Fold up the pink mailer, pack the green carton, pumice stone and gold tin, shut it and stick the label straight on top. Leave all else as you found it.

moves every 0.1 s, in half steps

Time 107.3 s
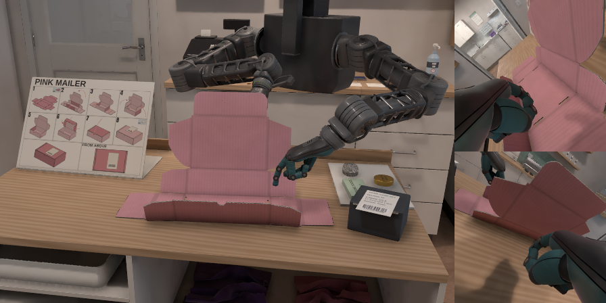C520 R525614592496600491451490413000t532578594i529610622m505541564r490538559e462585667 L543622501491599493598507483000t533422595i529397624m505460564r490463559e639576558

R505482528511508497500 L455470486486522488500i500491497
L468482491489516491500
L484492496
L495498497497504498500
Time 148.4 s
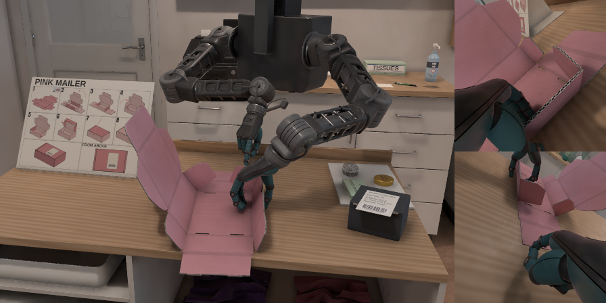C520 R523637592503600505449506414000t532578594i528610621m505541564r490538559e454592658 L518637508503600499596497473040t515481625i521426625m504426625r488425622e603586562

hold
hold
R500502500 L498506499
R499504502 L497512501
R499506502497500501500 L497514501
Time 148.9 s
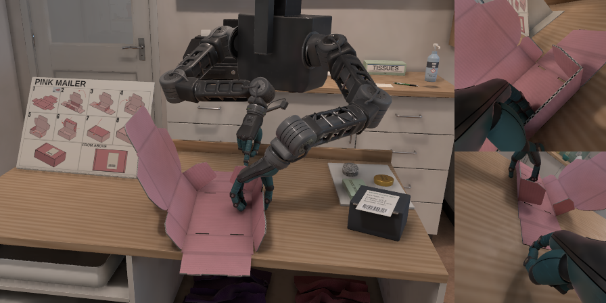C520 R523637592503600505449506414000t532578594i528610621m505541564r490538559e454593658 L518638508503600499596497473040t515481625i521426625m504426625r488425622e603587562

R499506502 L497510501
L500506500
R500502500 L500506500
hold
Li499499501
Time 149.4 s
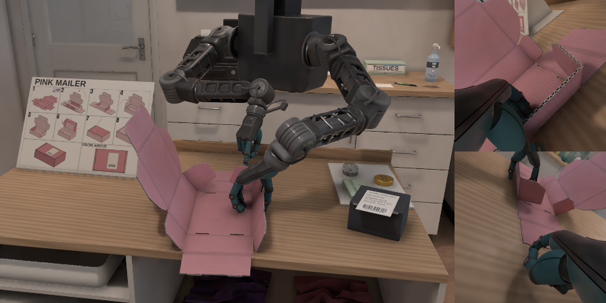C520 R523638592503600504449505414000t532578594i528610621m505541564r490538559e454593659 L518639508502600499596498473040t515481625i521427625m504426625r488425622e602587562

Lm500499501
L500508500
L500514500499500497500
L502520501i499498500
L502522501m500499500
L504524500i499497501
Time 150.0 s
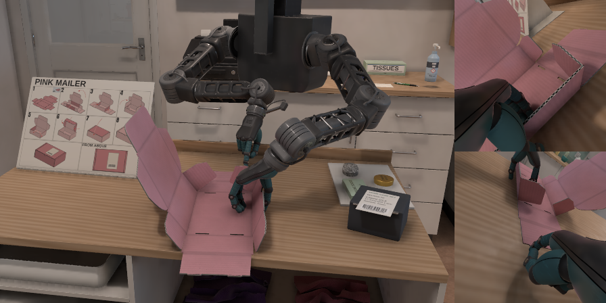C520 R523638592503600504449505414000t532578594i528610621m505541564r490538559e454593659 L517639508502600499596498473039t515481625i521428625m504427625r488425622e602587562

L504526500i499496501
Lm499498501
Li499495501m499498501
Li498495501m499497501
Li498494501
hold
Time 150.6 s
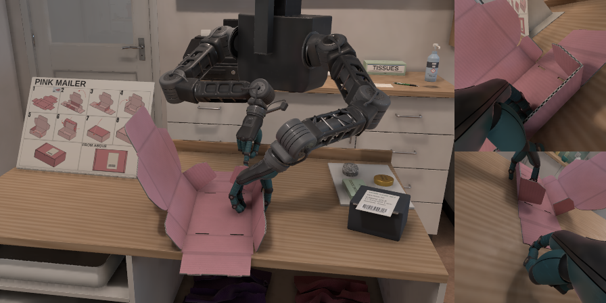C520 R523638592503600504449505414000t532578594i528610621m505541564r490538559e454593659 L518639508501600500596499473039t515481625i521427625m504426625r488425622e602587562

Li498494501m500497501
R499502502 L503528502i498494501m500497501
R499506502
R499508502 Li498493502
R499508502 Lm500496502
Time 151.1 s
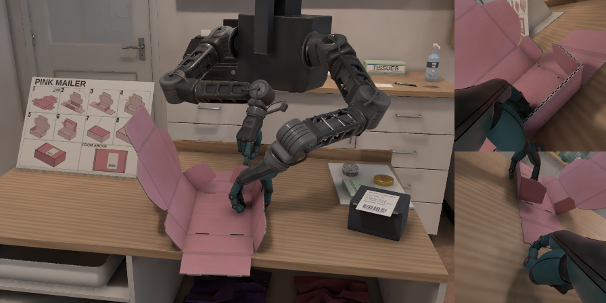C520 R523639592503600504449505414000t532578594i528610621m505541564r490538559e454593659 L518639508501600500596499473039t515481625i521427625m504426625r488425622e602587562

R498506503 Li498492502
R500508504 Li498492501
R500508504 Li498492501
R499500502
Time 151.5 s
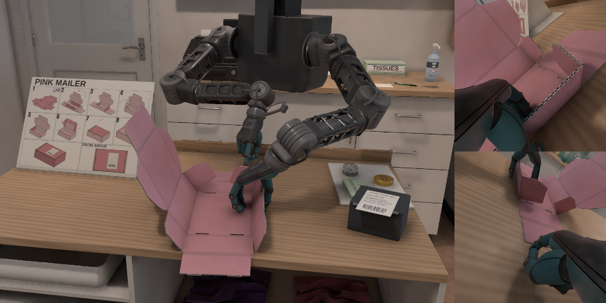C520 R523640592503600504449504414000t532578594i528610621m505541564r490538559e454594659 L518639508501600500596499473040t515481625i521427626m504426625r488425622e602587562

Ri501499500 Li498491501
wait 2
Li498491501
Ri500499501
hold
Ri500500501
R500504500 Lm499497501
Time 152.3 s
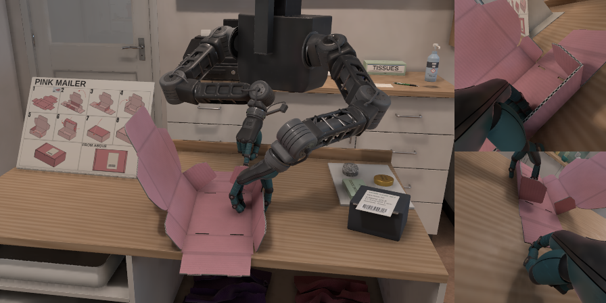C520 R523640592503600504449505414000t532578594i529609622m505541564r490538559e454594659 L518639508501600499596499473040t515481625i520426626m504425625r488425622e602587562

R499504497
R499504497i500501499
R498504496 Li499492500
R498504496
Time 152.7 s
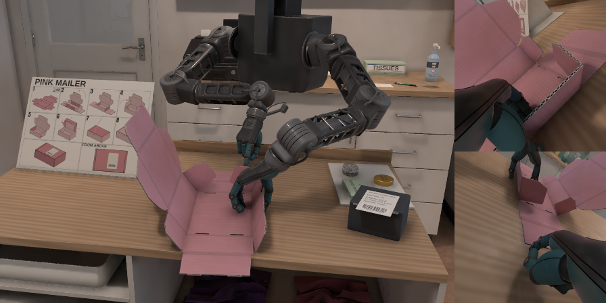C520 R523640591503600504449504414000t532578594i529610621m505541564r490538559e455594659 L518639508501600500596499473041t515481625i520425625m504425625r488425622e602587562

R498502496i501500500
R499502497 Li499492501
R500502496
R500502496i500499500
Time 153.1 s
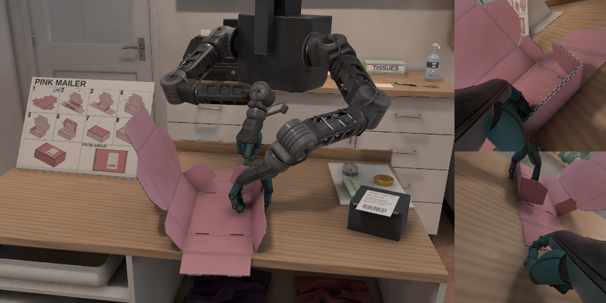C520 R523640590503600504449505414000t532578594i529610621m505541564r490538559e455594658 L518639508501600499596499473041t515481625i521425625m504425625r488425622e602587562

R498502496 Lm499498502
R498504496
R499504495 Li500492502
R499500502500500500500
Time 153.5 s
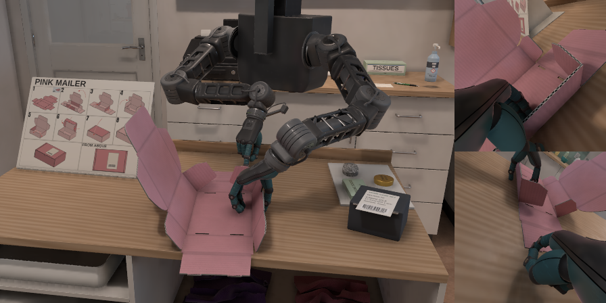C520 R523639589503600503449504414000t532578594i527606622m505541564r490538559e455593658 L518639508501600499596499473040t515481625i521426625m504426625r488425622e602587562

R500502504i502503499
R500504504503500499500i502504499
Ri502504499
Ri502504499
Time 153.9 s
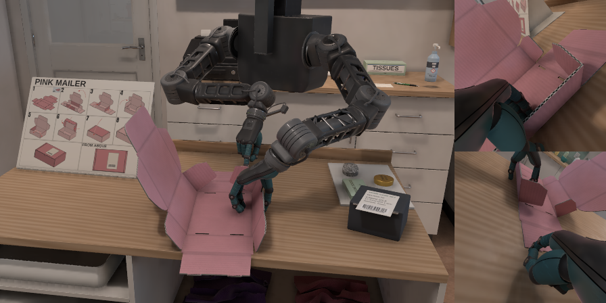C520 R523640589503600503449504414000t532578594i528607622m505541564r490538559e455594658 L518639508501600499596499473040t515481625i521426626m504425625r488425622e602587562

Ri502505498
Ri502506498 Lm500498501
R498504499
R499504497504498500500i502506497
R499500495
R498498496i503507497
